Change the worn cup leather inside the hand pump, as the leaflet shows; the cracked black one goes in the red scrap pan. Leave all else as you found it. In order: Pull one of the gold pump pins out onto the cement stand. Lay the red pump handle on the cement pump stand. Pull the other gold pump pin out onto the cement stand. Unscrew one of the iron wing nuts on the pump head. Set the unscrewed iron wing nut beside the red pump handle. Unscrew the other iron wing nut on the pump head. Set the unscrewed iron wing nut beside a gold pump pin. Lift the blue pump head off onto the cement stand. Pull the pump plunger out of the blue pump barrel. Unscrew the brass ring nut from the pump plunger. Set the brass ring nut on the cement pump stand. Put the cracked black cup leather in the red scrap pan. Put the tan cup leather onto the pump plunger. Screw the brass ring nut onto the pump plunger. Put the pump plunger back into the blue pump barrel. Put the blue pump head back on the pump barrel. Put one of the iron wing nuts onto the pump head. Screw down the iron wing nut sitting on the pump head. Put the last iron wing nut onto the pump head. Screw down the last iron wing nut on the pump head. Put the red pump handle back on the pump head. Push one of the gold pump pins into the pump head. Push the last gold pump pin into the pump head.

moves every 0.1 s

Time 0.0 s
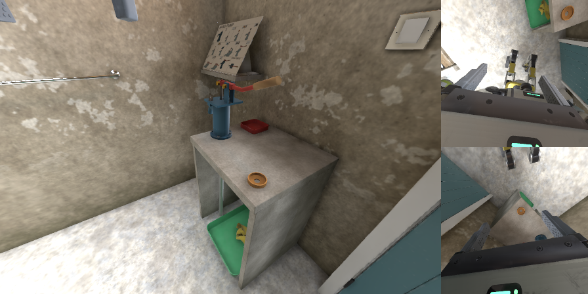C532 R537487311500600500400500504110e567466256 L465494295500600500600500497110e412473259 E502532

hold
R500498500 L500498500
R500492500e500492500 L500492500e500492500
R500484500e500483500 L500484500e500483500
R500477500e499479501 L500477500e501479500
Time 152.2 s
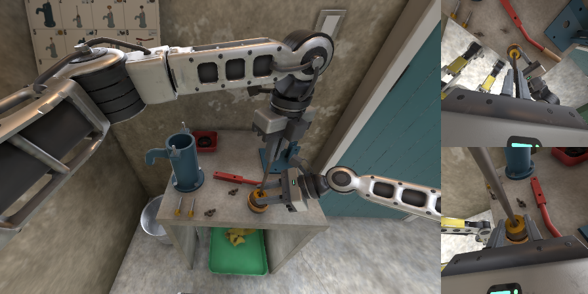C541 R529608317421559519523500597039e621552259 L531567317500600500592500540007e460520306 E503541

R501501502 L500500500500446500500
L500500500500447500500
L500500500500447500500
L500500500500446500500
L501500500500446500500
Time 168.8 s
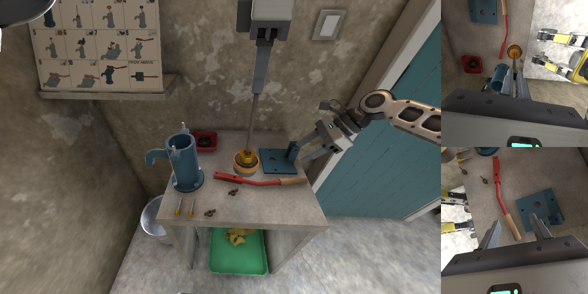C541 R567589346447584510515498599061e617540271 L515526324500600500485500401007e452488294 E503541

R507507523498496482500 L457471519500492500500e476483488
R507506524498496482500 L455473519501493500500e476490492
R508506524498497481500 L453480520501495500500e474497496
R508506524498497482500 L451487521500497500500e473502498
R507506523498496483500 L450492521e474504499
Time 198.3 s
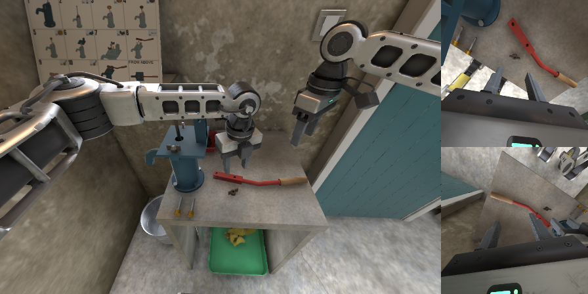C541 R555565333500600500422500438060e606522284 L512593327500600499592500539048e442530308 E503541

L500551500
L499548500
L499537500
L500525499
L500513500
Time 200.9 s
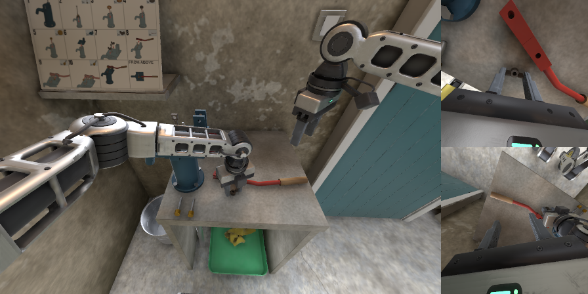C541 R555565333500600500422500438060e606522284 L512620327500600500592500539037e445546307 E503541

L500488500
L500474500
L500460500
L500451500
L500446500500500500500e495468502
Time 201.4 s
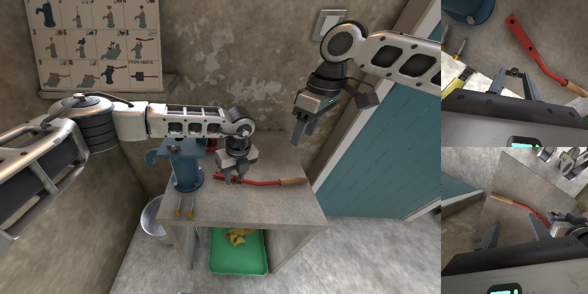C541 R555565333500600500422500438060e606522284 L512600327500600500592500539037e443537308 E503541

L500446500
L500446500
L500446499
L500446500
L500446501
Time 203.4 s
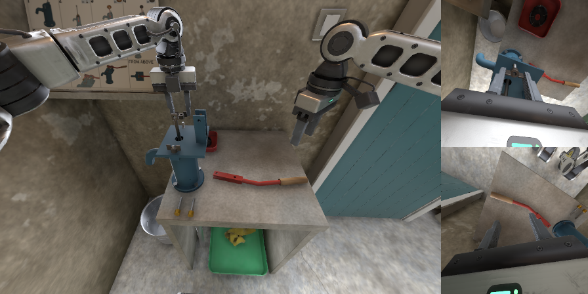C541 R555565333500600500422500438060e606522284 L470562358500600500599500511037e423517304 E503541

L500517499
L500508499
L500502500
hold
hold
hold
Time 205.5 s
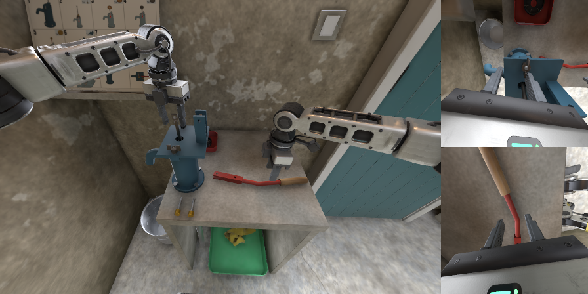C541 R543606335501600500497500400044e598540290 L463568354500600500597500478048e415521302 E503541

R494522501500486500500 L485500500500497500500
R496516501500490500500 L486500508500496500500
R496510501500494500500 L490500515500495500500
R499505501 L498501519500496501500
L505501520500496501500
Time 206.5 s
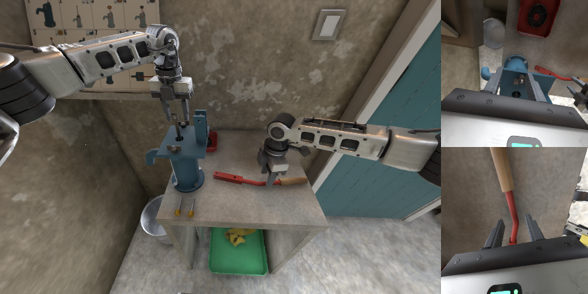C541 R541613336501600500511499401044e595543291 L466568361499600500600501492047e423521304 E503541

L505500478500496499500
L497500477499496499500
L490500481499496500500
L486500489500496500500
L484500497500496500500
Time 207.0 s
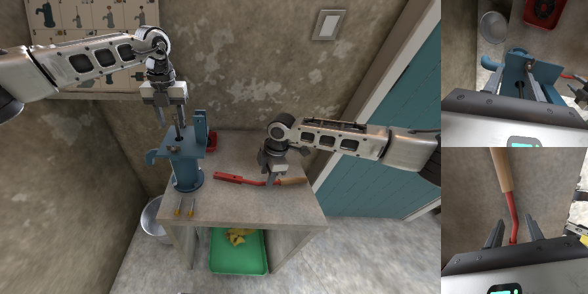C541 R541613336501600500511499401044e595543291 L462568352500600501600500500048e413521300 E503541

L484500507499496500500
L487500514499496500500
L495501519500496501500
L501501520501496501500
L507501518501495500500
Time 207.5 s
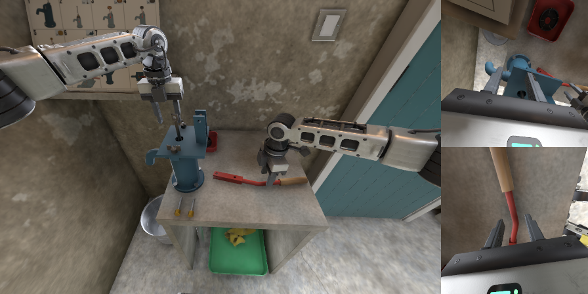C541 R541613336501600500511500401044e595543291 L459568360500600500600500507048e416521302 E503541

L513500511500496500500
L516500501500496500500
L517500493501496500500
L514500485501496500500
L509499480500496499500
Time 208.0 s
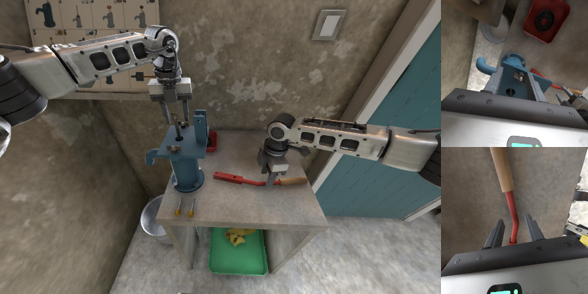C541 R541613336501600500511499401044e595543291 L465568359499600501599501515047e420521303 E503541

L503499477500497499500
L494500479500496500500
L488500487499496500500
L485500495499496500500
L484500504500496500500
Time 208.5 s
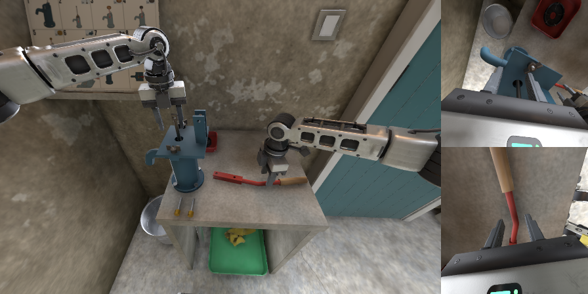C541 R541613336501600500511499401044e595543291 L463568351500600500597500522048e412521300 E503541

L485500512500496500500
L490501518500496500500
L496501520500496501500
L504501518500496501500
L511500512500496500500
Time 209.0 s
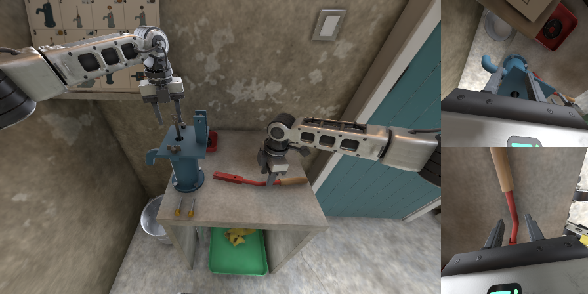C541 R541613336501600500511500401044e595543291 L460569360500600500595500530047e416521302 E503541

L515500504500496500500
L518500497501495500500
L517500488501496500500
L513499481500496499500
L506499477500496499500e486497494
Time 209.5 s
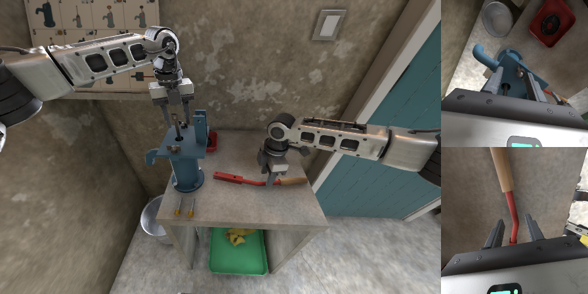C541 R541613336501600500511499401044e595543291 L467569356500600500593500538048e418521303 E503541

L498500479500497500500e484497493
L490501486499497500500e485498493
L486501493499496500500
R500500500 L483500501499496500500
L483500509500496500500
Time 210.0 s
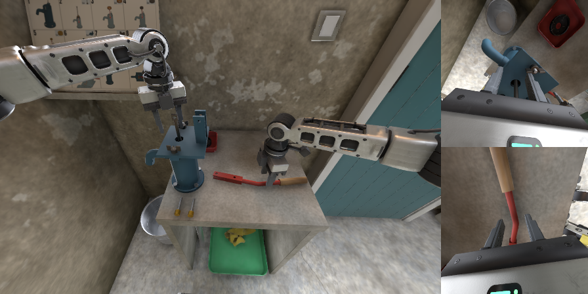C541 R541613336501600500511500401044e595543291 L462569351500600500590500544048e411520299 E503541

L487500516500495500500
L492500520500495501500
L501501519500496501500
L509501513500496500500
L515500506501496500500
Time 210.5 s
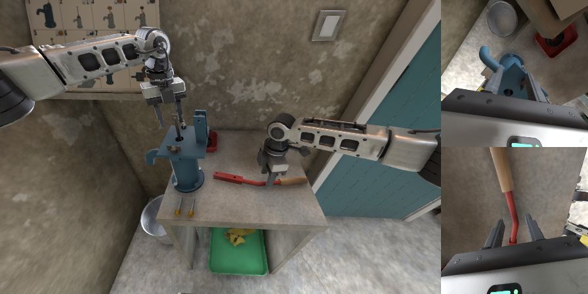C541 R541613336501600500511500401044e595543291 L461569359500600500586500552047e416521302 E503541

L517500501501496500500
L514500500
L509500501
L508500503
L509500504
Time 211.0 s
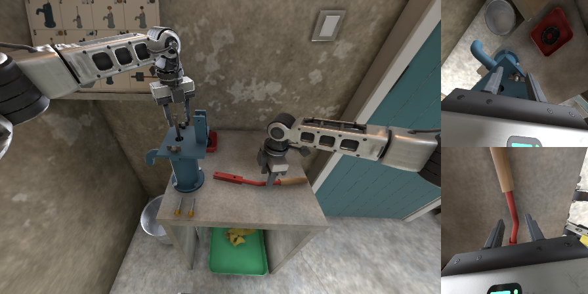C541 R541613336501600500511500401044e595543291 L467569359500600500584500554048e421520304 E503541

L507501501500498500500
L504502497500495500500
L503502495500494500500
L503502495500495500500
hold
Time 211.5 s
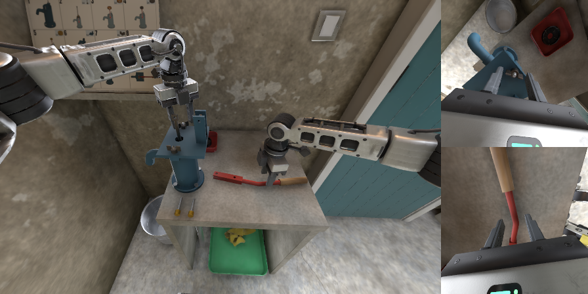C541 R541613336501600500511500401044e595543291 L470570358500600500580500560048e422521304 E503541

L500500499
hold
L500500500500500499460
L500500500500500500460
L500500500500500500460
L500500500500500500490
L500500500500500500490
L500500500500500500490
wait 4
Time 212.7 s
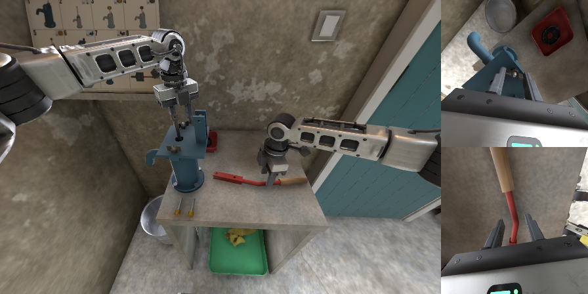C541 R541613336501600500511500401044e595543291 L470570358500600500580500560037e422521304 E503541

R500509500 L500500500500522500500
R500519500 L500500500500545500500
R500522500 L500500500500553500500
R500519501500501500500 L500500500500550500500
R500512500 L500500500500531500500
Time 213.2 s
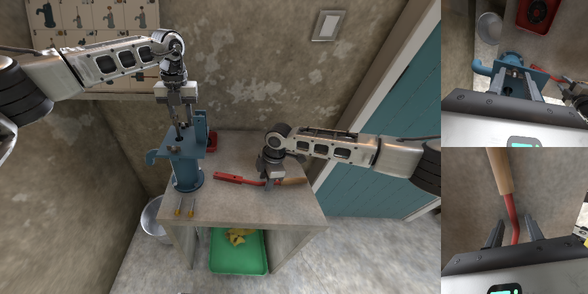C541 R541621336501600499510499401044e594548291 L470570358500600501600500494037e422522304 E503541

hold
L500500499500503500500
hold
R500500500500500500460
R500500500500500500460
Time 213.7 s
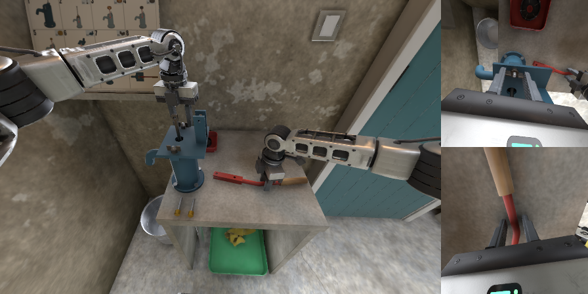C541 R541622336501600499510499400018e594548291 L470570358501600501599500485037e421522304 E503541

R500500500500500500468
hold
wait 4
L500500499499501500511
hold
hold
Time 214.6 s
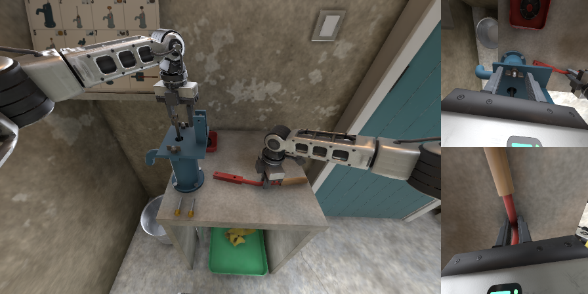C541 R541622336501600499510499400015e594548291 L470570358501600500599499484048e422522304 E503541

hold
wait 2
R500484501501500500500 L500485500
R500469501503499499500e507482500 L500468501500499500484
R501462504510499499500e511478498 L499456503501497500500
R501463505515499498500 L498453505500494501500
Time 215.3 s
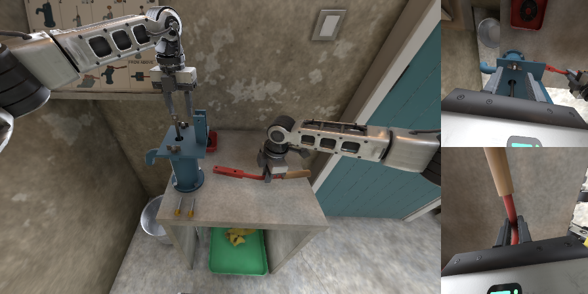C541 R541614336502600504511503401015e597542290 L470560358501600500599499485048e424516304 E503541

R501464507517498498500 L498458507500492501500
R501465507517498498500 L497468507500491500500
R501466507517498497500 L497483505500494500500
R501466507518498497500 L499495502
R501466507518498498500
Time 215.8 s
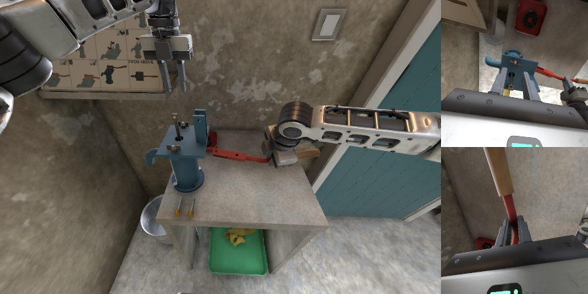C541 R542594340505593536515535407015e603534287 L468543361500600500600500497032e430509304 E503541

R501465506517499498500
R501465506517499497500e506485495
R500465506518498497500 Le499497499
R501465505517498498500
R501464505517498498500
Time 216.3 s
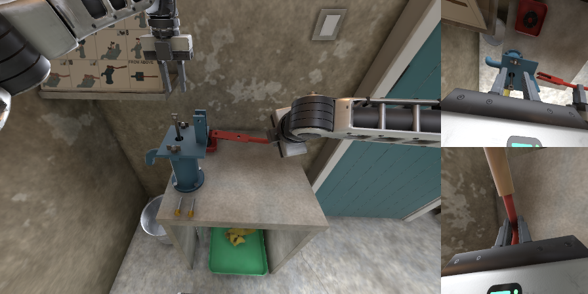C541 R543573344508574567520565427015e607527284 L468544361500600500600500497032e430509303 E503541

R500464506518498497500
R500464506518498497500
R501464505517498498500
R500464504517498498500
R497466503518499497500
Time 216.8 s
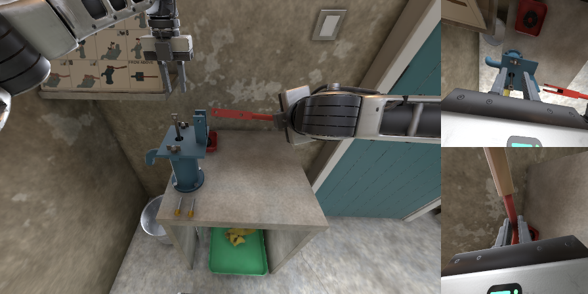C541 R543553347507547588526584453015e609524281 L468544361500600500600500497032e430509303 E503541

R492469503518499497500
R478479500517498498500
R464490496517498498500
R454497494517498497500e458505532
R452500493516498498500e452506531
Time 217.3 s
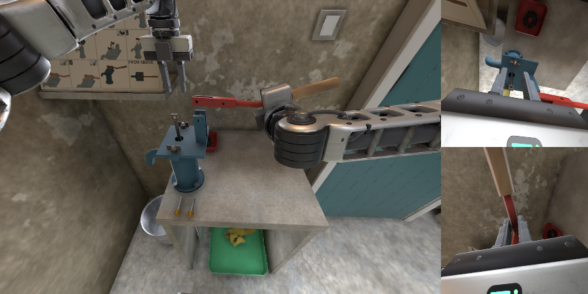C541 R528544346506515599531594483015e596525291 L468543361500600500600500497032e430509303 E503541

R460500494513498498500e456506523
R471501495509498499500
R485501498505499499500
R495500500
hold
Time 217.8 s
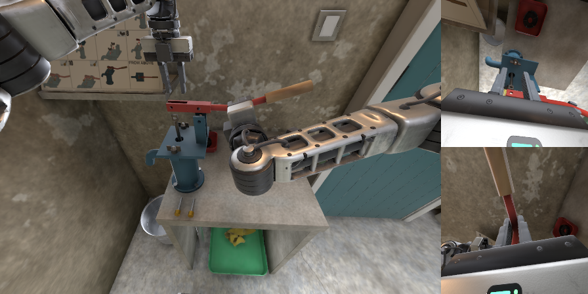C541 R515545344505500600533594498015e582528299 L468544361500600500600500497032e430509303 E503541

hold
hold
R501501499
R500503498501500499500
R500505499
R500506500500499499500
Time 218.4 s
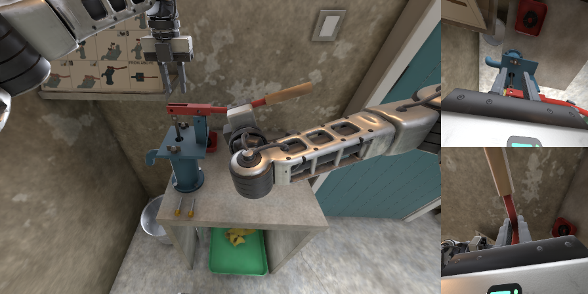C541 R515546343504500600534594499015e581529299 L468544361500600500600500497032e430509303 E503541

R500507500
R500507500
hold
hold
hold
hold
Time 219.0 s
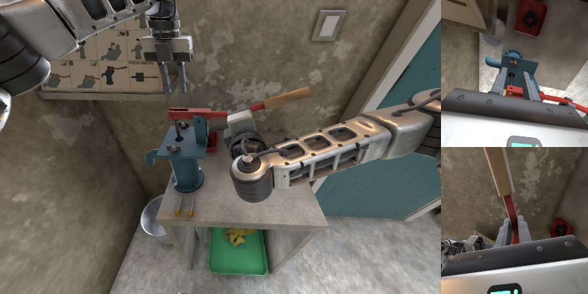C541 R515549343504500600535594498015e582530299 L468544361500600500600500497032e430509303 E503541

hold
R500506500 L499498485
R500512500 L498496470
R500509499 L496493458e465491485
L496494451e464489481
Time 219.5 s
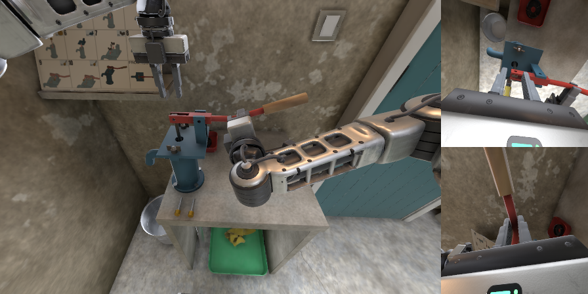C541 R515553343504500600535594499015e581532299 L468542347500600501600500497032e420507300 E503541

L499498447
L503504448
L508512451
L512520453
L514525455
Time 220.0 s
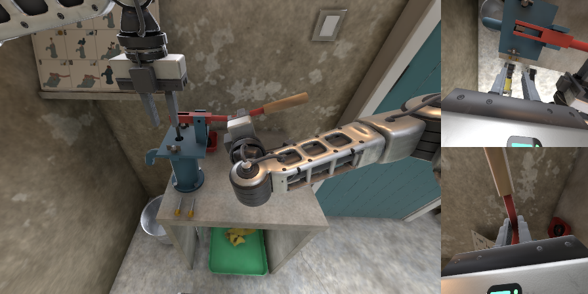C541 R515552343504500600535594498015e581532299 L471547322500600501600500497032e406507293 E503541

L515527458e496504499
L514534464e499507502
L511541472e501513505
L507547486e502522508
L503550497
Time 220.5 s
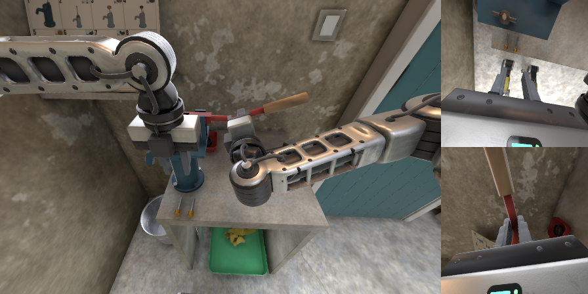C541 R515552343504500600535594498015e581532299 L477570306500600500600500497032e406514295 E503541

L501551501499500499500
L500551502498500500500
L500552501497500500500
L500552500496500500500
L500551499496500500500
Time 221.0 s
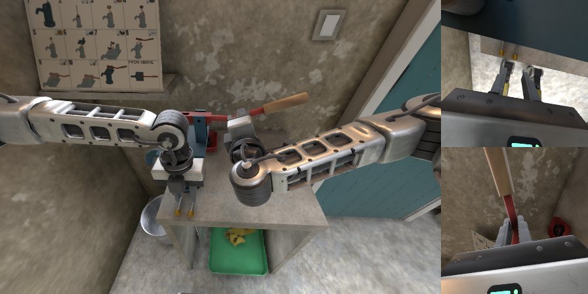C541 R515552343504500600535594498015e581532299 L477599306500600494600500497032e407529298 E503541

L500549499497500500500
L500540499497500500500e505519502
L500528499e503512501
L500514499e501507500
Le500501500
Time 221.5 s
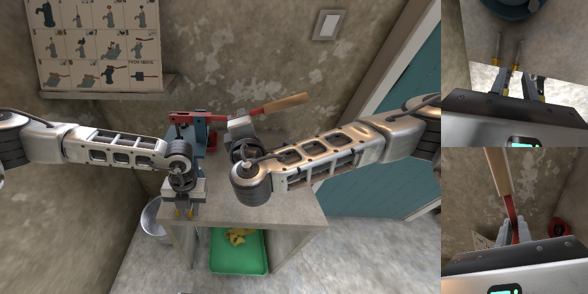C541 R515552343504500600535594498015e581532299 L477615306499600491600500497032e410539299 E503541

hold
hold
L500500500499500500500
hold
hold
